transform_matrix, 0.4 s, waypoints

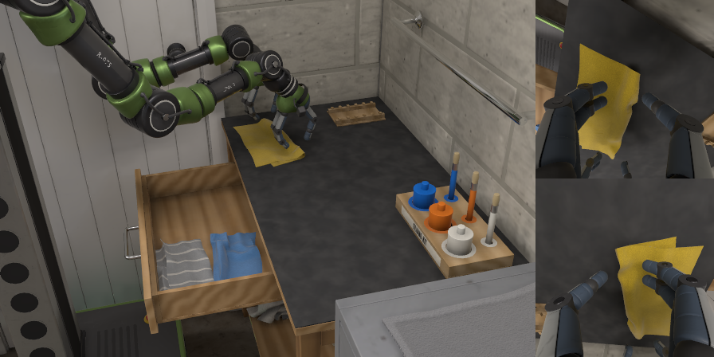R 620 79 848, 5 0 -100, -99 -13 -5, 48, tips 0 -33 145, 12 32 146, -12 32 146. L 572 259 855, 0 0 -100, 94 34 0, 48, tips 0 33 146, 12 -32 147, -12 -32 147. Base. Camera 251 -1362 1649, 17 83 -53, 97 -22 -5
right matrix: 0.130 -0.990 0.047 0.620 -0.992 -0.130 0.000 0.079 0.006 -0.047 -0.999 0.848; gripper: 0.048; thumb: 0.000 -0.033 0.145; index: 0.012 0.032 0.146; middle: -0.012 0.032 0.146
left matrix: -0.335 0.942 0.001 0.572 0.942 0.335 -0.001 0.259 -0.001 0.000 -1.000 0.855; gripper: 0.048; thumb: 0.000 0.033 0.146; index: 0.012 -0.032 0.147; middle: -0.012 -0.032 0.147
base: 0.000 0.000 0.000

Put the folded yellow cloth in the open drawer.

right matrix: 0.130 -0.990 0.047 0.623 -0.992 -0.130 0.002 0.081 0.004 -0.047 -0.999 0.848
left matrix: -0.335 0.942 0.004 0.574 0.942 0.335 0.000 0.261 -0.001 0.004 -1.000 0.855
